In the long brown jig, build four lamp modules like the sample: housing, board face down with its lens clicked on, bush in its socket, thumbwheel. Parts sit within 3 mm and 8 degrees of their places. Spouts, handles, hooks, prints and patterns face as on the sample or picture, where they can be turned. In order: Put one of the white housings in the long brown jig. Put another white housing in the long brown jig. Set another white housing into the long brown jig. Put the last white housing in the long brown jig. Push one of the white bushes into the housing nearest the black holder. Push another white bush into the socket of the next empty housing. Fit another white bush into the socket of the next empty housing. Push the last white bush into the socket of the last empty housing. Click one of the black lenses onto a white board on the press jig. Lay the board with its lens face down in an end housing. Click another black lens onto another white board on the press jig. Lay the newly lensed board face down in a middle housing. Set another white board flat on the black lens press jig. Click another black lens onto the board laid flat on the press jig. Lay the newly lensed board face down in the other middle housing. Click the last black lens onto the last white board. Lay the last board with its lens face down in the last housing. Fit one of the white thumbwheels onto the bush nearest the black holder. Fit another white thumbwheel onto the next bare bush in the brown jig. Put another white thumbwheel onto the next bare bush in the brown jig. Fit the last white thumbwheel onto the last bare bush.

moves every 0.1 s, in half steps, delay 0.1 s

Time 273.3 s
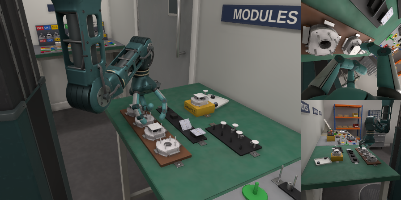C525 R497593414523582447535442426052t500530607i532518652m468518653e461552376

hold
hold
R510494503507500503500
R524486505516502508500
R548478510533504514500
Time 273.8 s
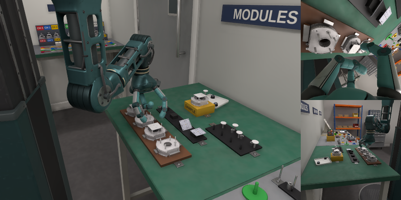C525 R498591415522583448535444425052t500530607i532518652m468518653e461552376

R571476514548504521500
R587484517559502524500
R593498518563500526500
R586516515559498524500
R574532513551498522500
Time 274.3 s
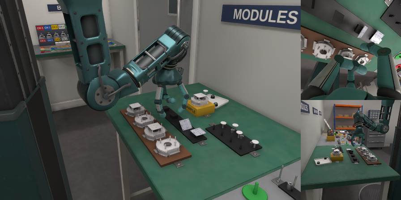C525 R515588420504599489540488409052t500530607i532518652m468518653e466552381

R548536510535498515500
R522530504517498506500
R505518503
R500506500
hold
